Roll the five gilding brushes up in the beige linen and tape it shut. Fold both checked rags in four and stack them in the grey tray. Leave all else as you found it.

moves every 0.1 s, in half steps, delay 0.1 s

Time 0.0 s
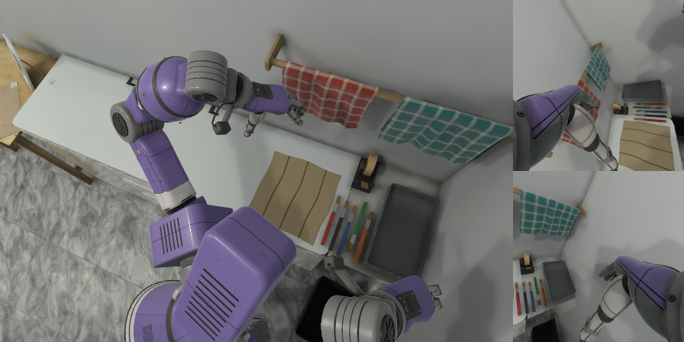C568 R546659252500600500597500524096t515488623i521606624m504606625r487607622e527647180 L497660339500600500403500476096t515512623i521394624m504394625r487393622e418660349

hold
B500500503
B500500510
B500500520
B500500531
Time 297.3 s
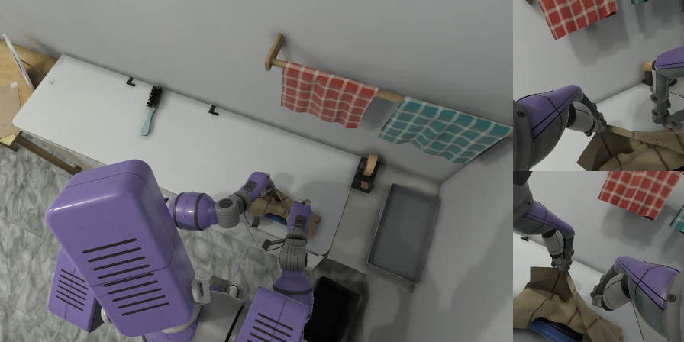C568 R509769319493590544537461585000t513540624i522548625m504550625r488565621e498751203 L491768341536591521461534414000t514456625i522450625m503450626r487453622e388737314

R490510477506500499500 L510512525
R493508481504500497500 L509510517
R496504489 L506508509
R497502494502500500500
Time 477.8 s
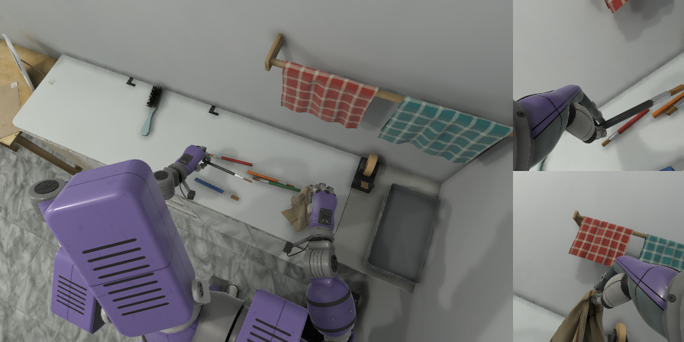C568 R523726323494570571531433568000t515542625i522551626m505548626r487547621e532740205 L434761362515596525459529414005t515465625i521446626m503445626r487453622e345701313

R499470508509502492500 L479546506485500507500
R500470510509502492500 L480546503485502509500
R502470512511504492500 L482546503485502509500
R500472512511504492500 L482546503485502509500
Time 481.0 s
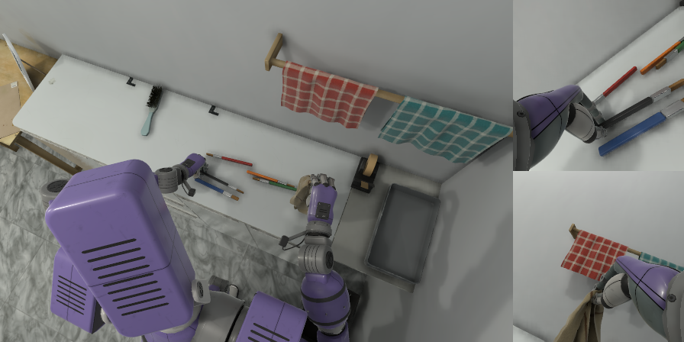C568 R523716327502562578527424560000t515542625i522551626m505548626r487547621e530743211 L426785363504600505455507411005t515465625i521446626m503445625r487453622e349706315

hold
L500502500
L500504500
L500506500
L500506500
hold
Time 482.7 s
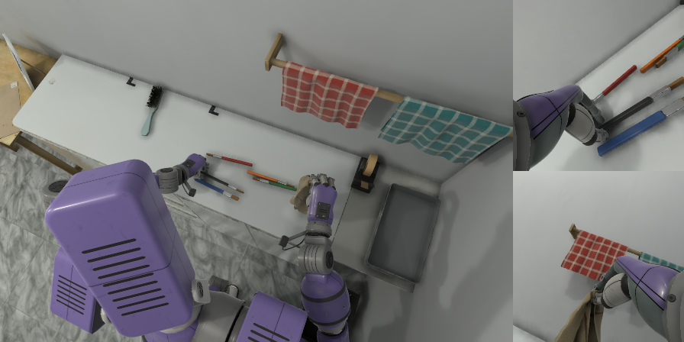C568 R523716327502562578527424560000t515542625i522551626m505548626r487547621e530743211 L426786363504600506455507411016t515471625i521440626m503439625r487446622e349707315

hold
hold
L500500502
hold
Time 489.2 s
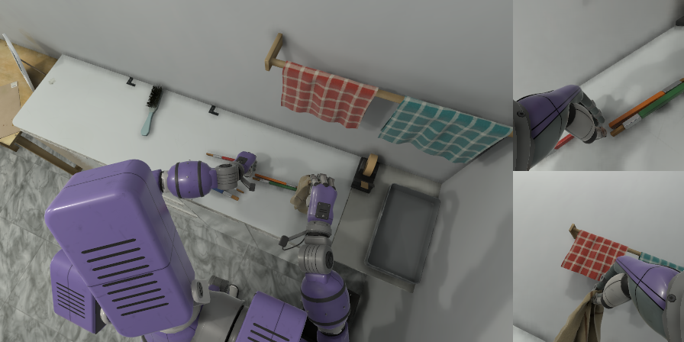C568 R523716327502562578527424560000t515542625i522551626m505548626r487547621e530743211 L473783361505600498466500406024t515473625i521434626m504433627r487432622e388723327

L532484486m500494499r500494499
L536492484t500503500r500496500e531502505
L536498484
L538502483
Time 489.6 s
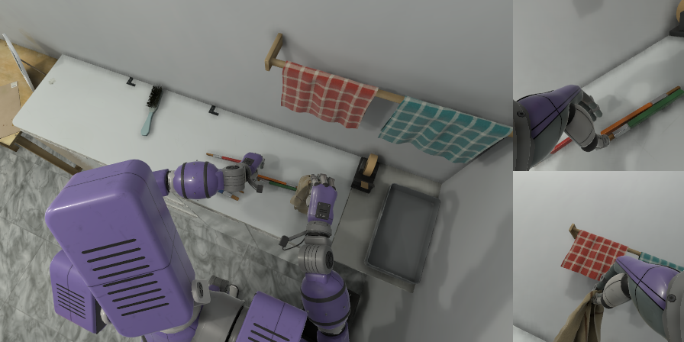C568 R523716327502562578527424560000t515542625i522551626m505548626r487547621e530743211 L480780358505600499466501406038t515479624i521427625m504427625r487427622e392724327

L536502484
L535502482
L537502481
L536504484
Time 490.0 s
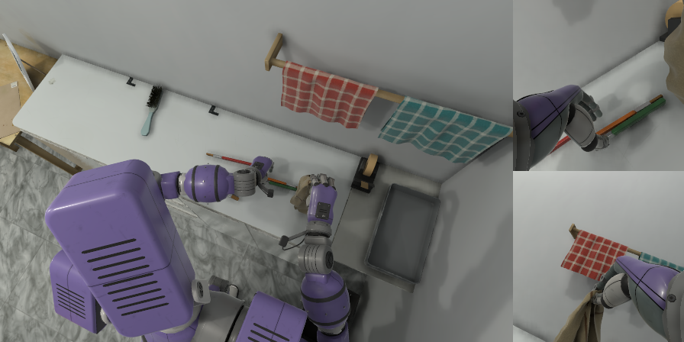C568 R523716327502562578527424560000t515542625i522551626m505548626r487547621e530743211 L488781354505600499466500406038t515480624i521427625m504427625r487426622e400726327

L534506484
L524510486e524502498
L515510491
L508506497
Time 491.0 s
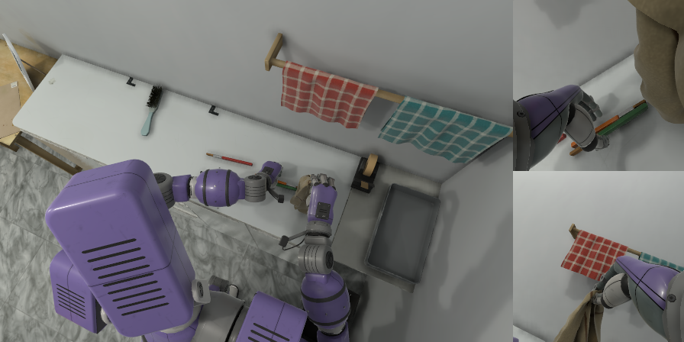C568 R523716327502562578527424560000t515542625i522551626m505548626r487547621e530743211 L495783351505600499466501406037t515480624i521427625m504427625r487428622e408728325

L506512499501500504500t500497500m500501500r500501500
L506512497t500493499i500504500m500502500
L506512497500500502500t500501500i500500501m500501500
L504510499t500495499i500503499m500503499
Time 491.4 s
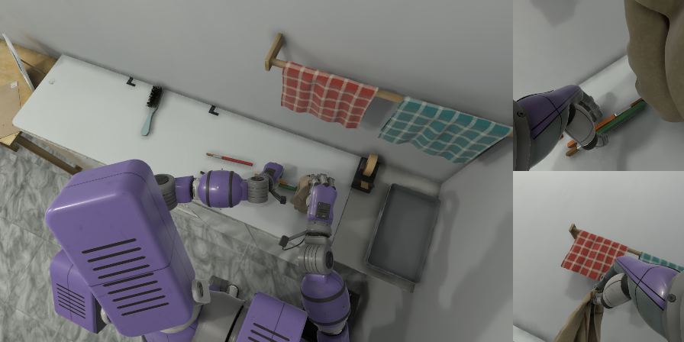C568 R523716327502562578527424560000t515542625i522551626m505548626r487547621e530743211 L496786350503600499466500406030t515475624i521430625m504429625r488430622e410728324

L502508500500500502500t500503501i501500500m500501500
Li500501500
Li500499501
hold
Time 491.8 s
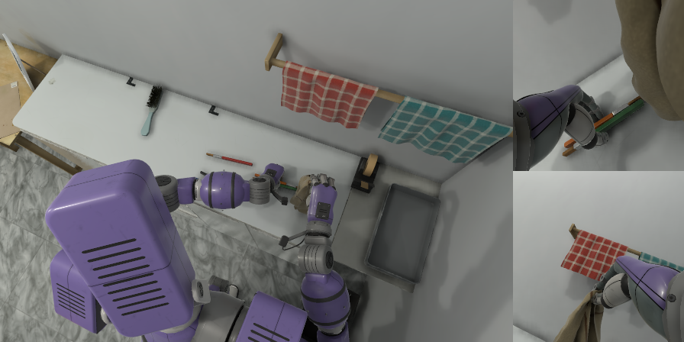C568 R523716327502562578527424560000t515542625i522551626m505548626r487547621e530743211 L496787350502600499466500406030t515476624i521431626m504431625r488430622e411729324

hold
Lt500497500i500504500m500502500r500503500
Lt500495500i500507500m500505500r500505500
Lt500495500r500505500
Lt500495500i500507500m500505500r500505500
Lt500496500i500507499m500505500r500505500
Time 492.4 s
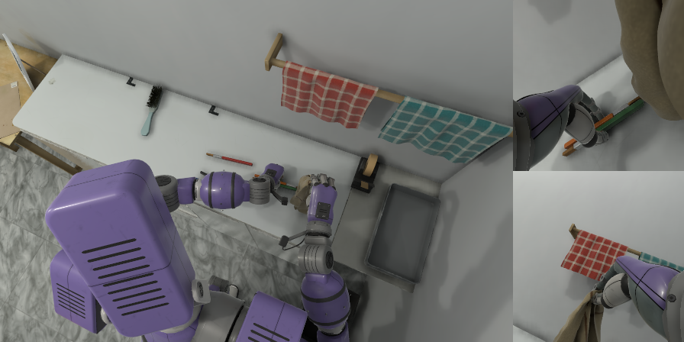C568 R523716327502562578527424560000t515542625i522551626m505548626r487547621e530743211 L496787350502600499466500406020t515471625i521437626m504436625r488435622e411729324

Lt500501500i500502499m500505500r500505500
Lm500505500r500506500
Lt500495499i500504499m500500499r500506500
Lt501488498i500506499
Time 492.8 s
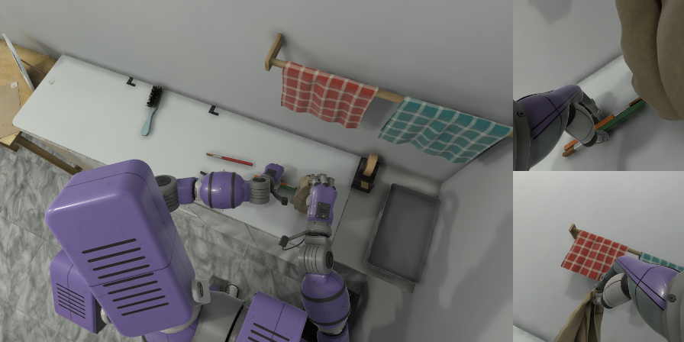C568 R523716327502562578527424560000t515542625i522551626m505548626r487547621e530743211 L496787350502600499466500406018t515473625i521439625m504440626r487440622e411729324

Lt501484496i499508498m500500499r500502499
Lm500502500r500503499
Li499509498
Li500509497m500502499
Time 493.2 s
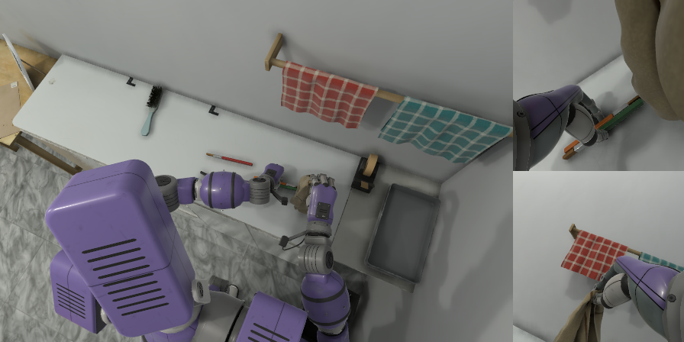C568 R523716327502562578527424560000t515542625i522551626m505548626r487547621e530743211 L496787350502600499466500406016t516470625i521440626m504440625r487442622e411729324

hold
Lr501504498
Lt500486496
Lm500501500r501503499
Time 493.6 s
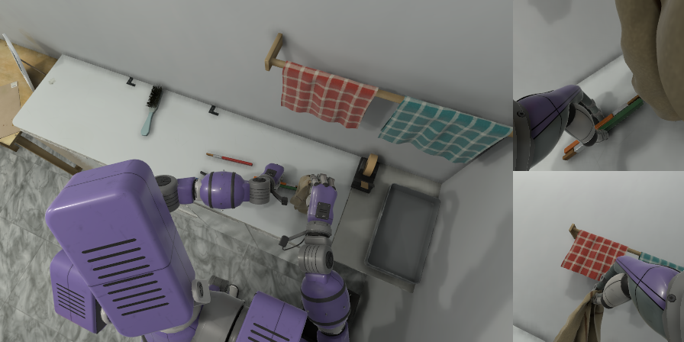C568 R523716327502562578527424560000t515542625i522551626m505548626r487547621e530743211 L496787350502600499466500406016t516471625i521440626m504440624r487443622e411729324

hold
Lr500502499
Lr500503499
hold
hold
Lt499487496
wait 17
Lr501504498
hold
Lr501503499
hold
hold
hold
hold
hold
hold
hold
hold
hold
Lt499487497
hold
hold
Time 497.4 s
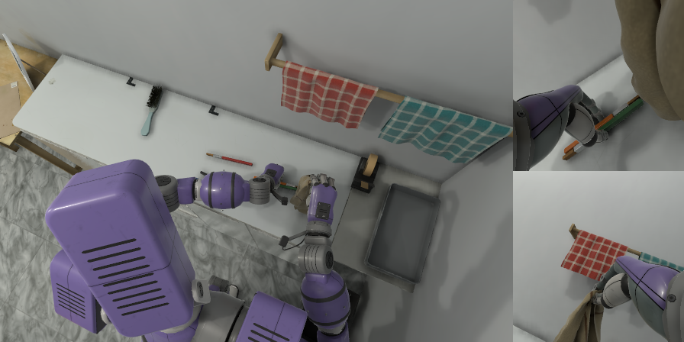C568 R523716327502562578527424560000t515542625i522551626m505548626r487547621e530743211 L496787350502600499466500406016t515471625i521440626m504440625r488442622e411729324

hold
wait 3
L500490500i499509497
L496482501
L483478505
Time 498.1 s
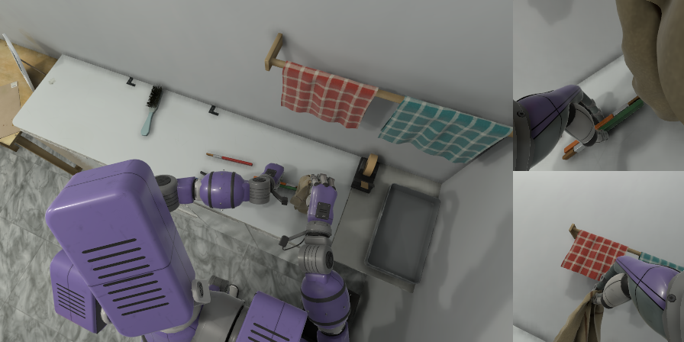C568 R523716327502562578527424560000t515542625i522551626m505548626r487547621e530743211 L496785350502600499466500406016t515471625i521440626m504440625r488442622e411728324

L467480508500502500500
L457488511
L455494512500502500500
L455496512e455488510
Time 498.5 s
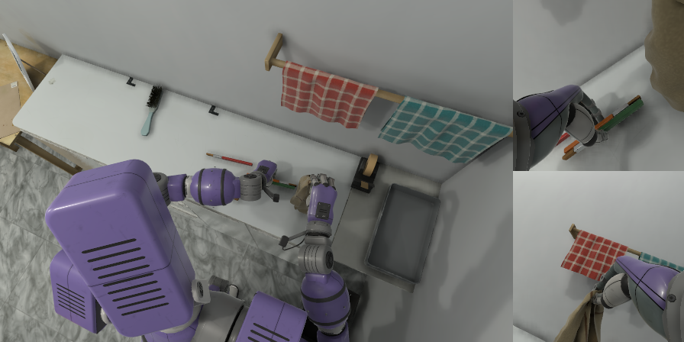C568 R523716327502562578527424560000t515542625i522551626m505548626r487547621e530743211 L487782352502600499465500406016t515471625i521440626m504440625r488442622e402727326

L455496512500502500500
L456498514
L456498514
L455498512498502500500
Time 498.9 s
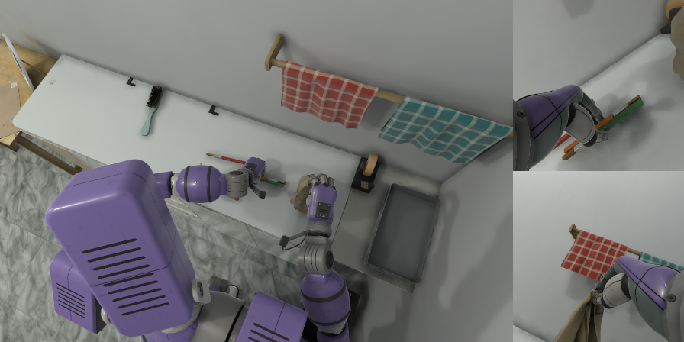C568 R523716327502562578527424560000t515542625i522551626m505548626r487547621e530743211 L478782355502600500464500407016t515471625i521440626m504440625r488442622e392725327

L454498514
L454500514500502500500
L456502514
L458502515500502502500e464482500
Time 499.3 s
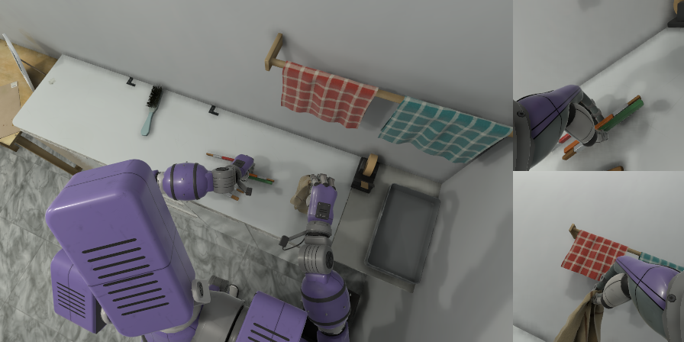C568 R523716327502562578527424560000t515542625i522551626m505548626r487547621e530743211 L469782358502600499462500407016t515471625i521440626m504440625r488442622e384723327

L456502516e462480501
L454502516e461482497
L454504514500502500500
L458504515
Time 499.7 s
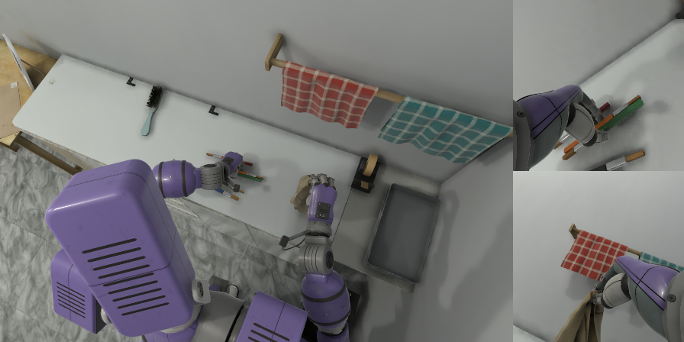C568 R523716327502562578527424560000t515542625i522551626m505548626r487547621e530743211 L459782361501600499462500408016t515471625i521440626m504440625r488442622e376719326

L458506513
L458510515500502500500
L464514514
L477520508
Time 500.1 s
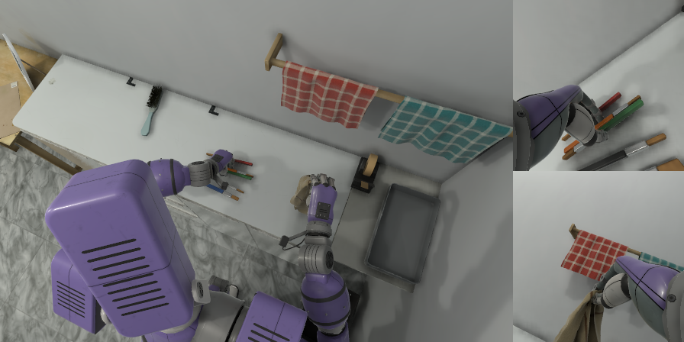C568 R523716327502562578527424560000t515542625i522551626m505548626r487547621e530743211 L449784364502600499460500408016t515471625i521440626m504440625r488442622e367716324

L489520504
L496514501
L500504500
hold
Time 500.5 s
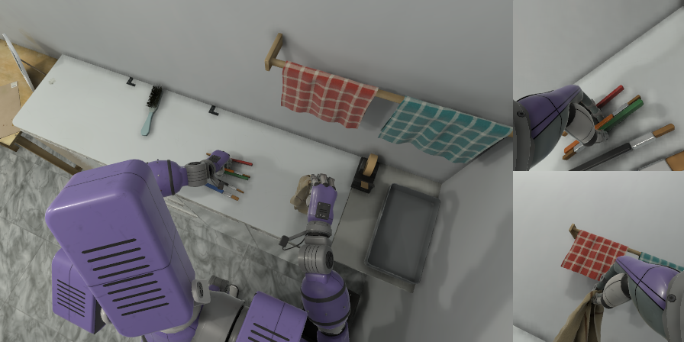C568 R523716327502562578527424560000t515542625i522551626m505548626r487547621e530743211 L447787365502600500460500408017t515472625i521440626m504440625r488442622e367717323

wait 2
Lt500491498i500506498r500502499
Lt500497500i500502500r500501500
Lt500501500i500499500m500499500r500499500
Lt500501500i500499500m500498500r500498500
Lt500502500i500498500m500497500r500498500
Lt500502500i500497500m500497500r500497500
Lt500505499i500492499m500494500r500492500
Lt500505499i500491499m500492500r500488499
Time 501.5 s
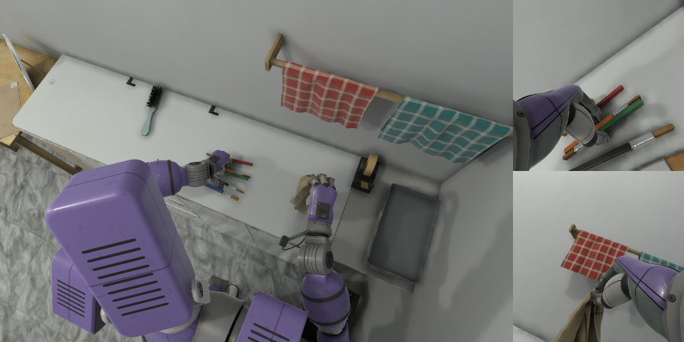C568 R523716327502562578527424560000t515542625i522551626m505548626r487547621e530743211 L447787365502600500460500408024t515475625i521436626m504436625r488438622e367717323

Li500493500
Lt500501500
Lm500498500
hold
hold
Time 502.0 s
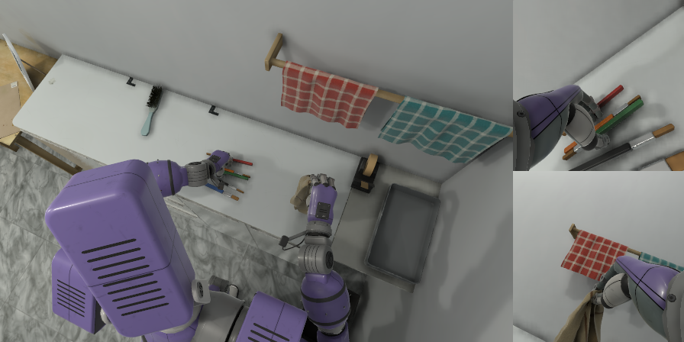C568 R523716327502562578527424560000t515542625i522551626m505548626r487547621e530743211 L447787365502600500460500408035t515478625i521429626m504429625r488428622e367717323

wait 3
L502486500502502500500
L502472500504502497500
L502460498507504493500
L505454493508508490500e475478498
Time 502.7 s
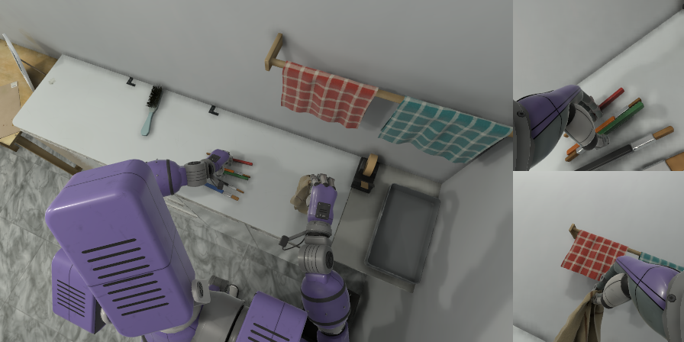C568 R523716327502562578527424560000t515542625i522551626m505548626r487547621e530743211 L448783365503600502459503409035t515478625i521429626m504429625r488428622e364715323

L510456486512514488500e475480496
L517458481513518483500
L524458474513518482500
L529454471515516481500
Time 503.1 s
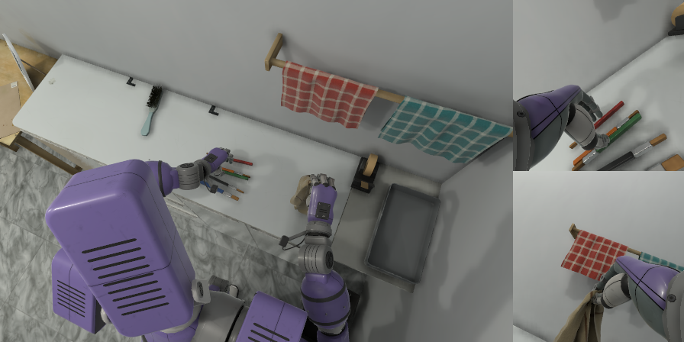C568 R523716327502562578527425560000t515542625i522551626m505548626r487547621e530743211 L450774363513599509451514414035t515478625i521429626m504429625r488428622e360712322

L531454470513516483500
L533456470513518483500
L534458472513518482500
L536460471513518482500
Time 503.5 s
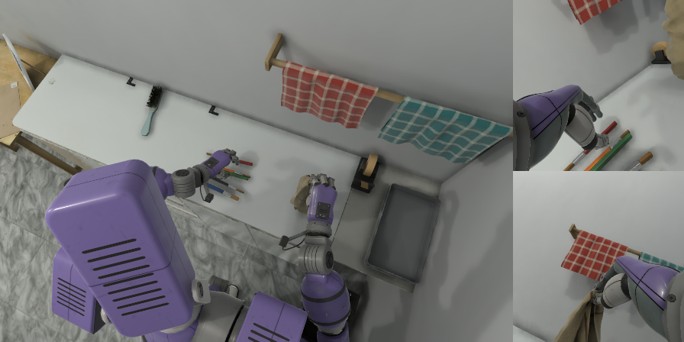C568 R523716327502562578527424560000t515542625i522551626m505548626r487547621e530743211 L458764356527595517444530423035t515478625i521429626m504429625r488428622e357712319

L538460471513520482500
L540464471513520482500
L540464473513520480500e504506499
L542466474511520480500e508508501
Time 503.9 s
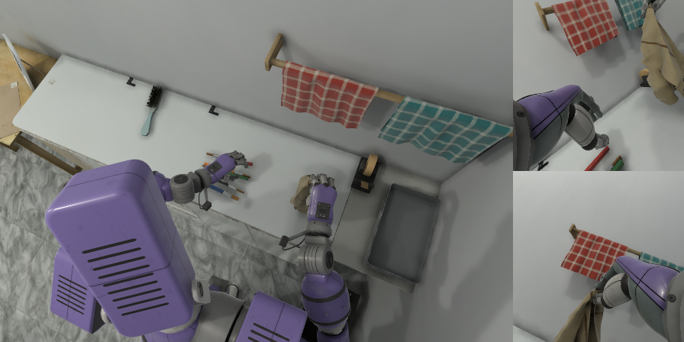C568 R523716327502562578527424560000t515542625i522551626m505548626r487547621e530743211 L467755350543588521438546436035t515478625i521429626m504429625r488428621e356713318

L544468474511522482500
L544470474511520482500
L537478479507516484500
L528484485506512489500
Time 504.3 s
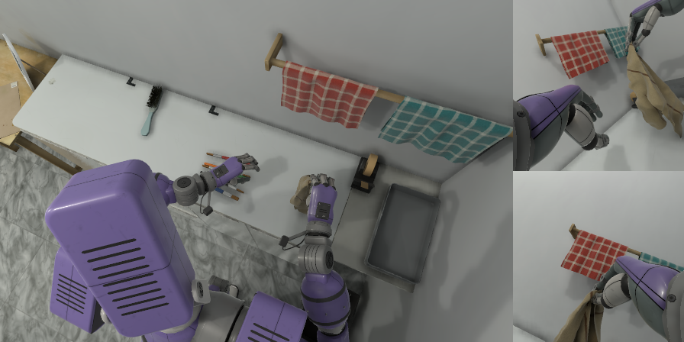C568 R523716327502562578527424560000t515542625i522551626m505548626r487547621e530743211 L477747344558579521437560450035t515478625i521429626m504429625r488428622e359716317

L513492492
hold
L500500500
hold
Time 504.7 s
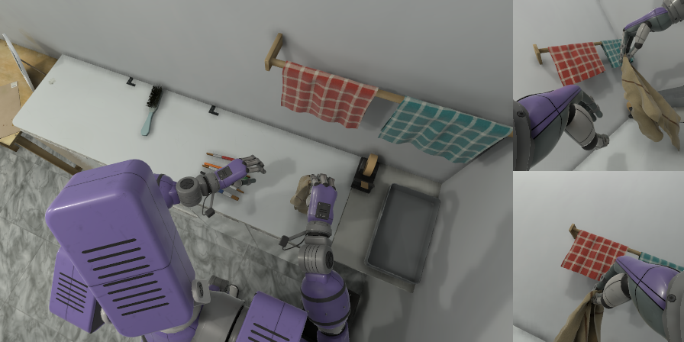C568 R523716327502562578527424560000t515542625i522551626m505548626r487547621e530743211 L481745342563575520437564455035t515478625i521429626m504429625r488428621e360718317

hold
R500500502502494498500 L503498504496502501500
R501500504502488498500 L503496508492504501500
R503500506502484500500 L504494511488506502500
R501498508504478499500 L504492513486508502500
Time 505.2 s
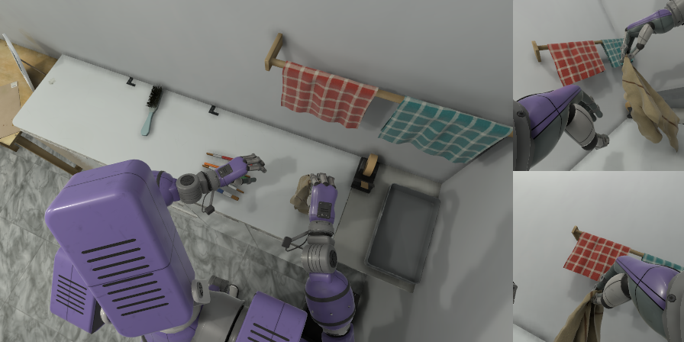C568 R523716327498562579522424561000t515542625i522551626m505548626r487547621e533741210 L481745343563576516436562454035t515478625i521429626m504429625r488428622e361717319

R501498508504474497500 L507492517484510503500
R501500506502476498500 L507492517483510505500
R501500506502476500500 L505492517483510505500
R501498508504474499500 L505492517482510503500
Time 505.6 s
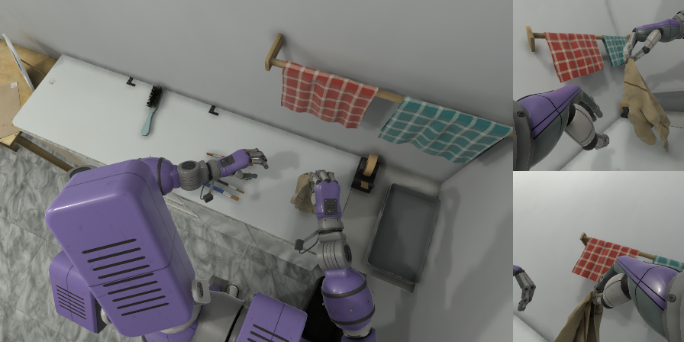C568 R523716329482560578509422562000t515542625i522551626m505548626r487547621e548727207 L483743347561579500431553451035t515478625i521429626m504429625r488428622e363706327

R501498508504474499500 L507492519484510503500
R501498506504474497500 L509492519483510505500
R499500506504476497500 L512494520481510505500
R499498508504476499500 L512494522479510506500
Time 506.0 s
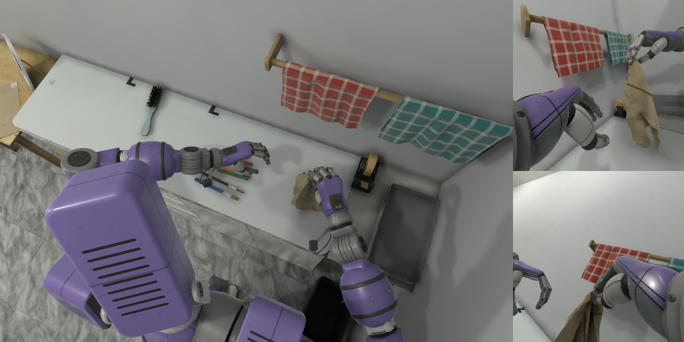C568 R522716331468558575495420560000t515542625i522551626m505548626r487547621e559711209 L485741350558580484426544450035t515478625i521429626m504429625r488428622e368693335

R499498508504476499500 L514494522479510506500
R501498506504476497500 L517492526479508506500
R501500504504476497500 L519494525479508508500
R501500504504476497500 L516496524481510507500
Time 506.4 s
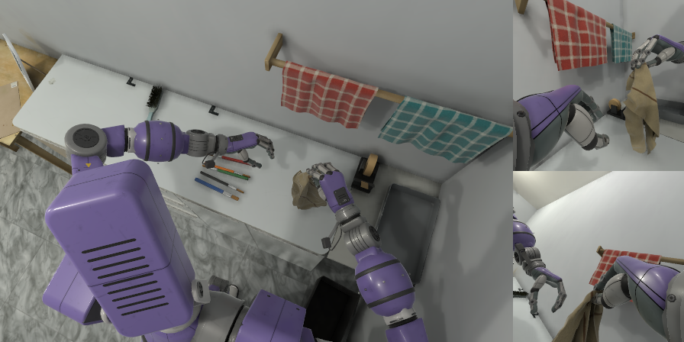C568 R522715332456556570484418555000t515542625i522551626m505548627r487547621e566697216 L488740355553578467421533449035t515478625i521429626m504429625r488428622e382674341

R497500505502478500500 L514496520485508505500
R496502503502486500500 L511498514489504504500e535482504
R496502501500492498500 L505500507494502503500
R498500500
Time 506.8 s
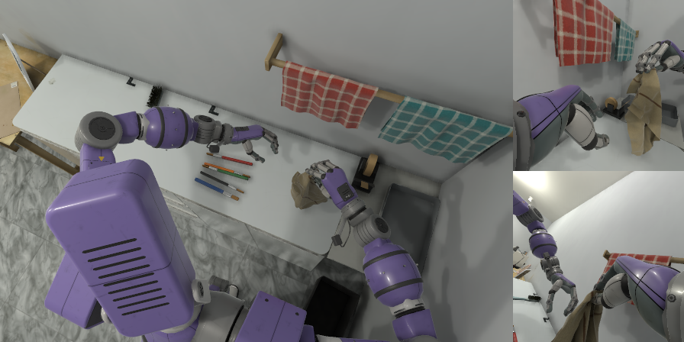C568 R521715333449556565477418552000t515542625i522551626m505548627r487547621e567695219 L490739358550576458418526450035t515478625i521429626m504429625r488428622e391668343

R500498500500500500500
hold
hold
hold
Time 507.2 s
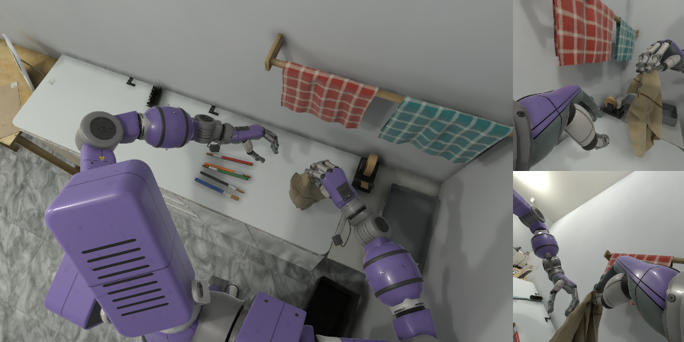C568 R521715332448556565476418552000t515542625i522551626m505548627r487547621e567694220 L490739358550576458417526450035t515478625i521429626m504429625r488428622e391668343

hold
hold
hold
hold
